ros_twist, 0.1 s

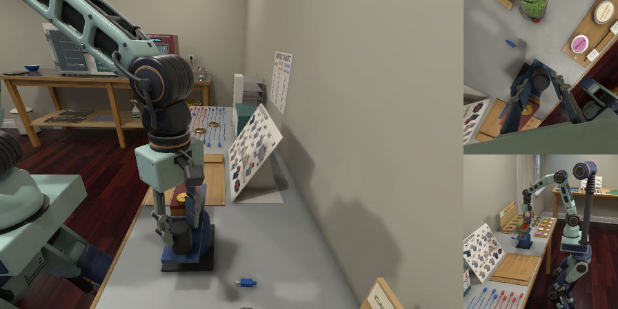R 442 -85 182, 0 0 -100, -67 -75 0, 49. Base. Camera 520 -401 514, 6 88 -47, 100 -5 3

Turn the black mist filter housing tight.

twist: {linear: {x: 0.000, y: 0.000, z: 0.000}, angular: {x: 0.01, y: 0.00, z: 0.18}}
gripper: {position: 0.032}
cmd_vel: {linear: {x: 0.000, y: 0.000}, angular: {z: 0.00}}
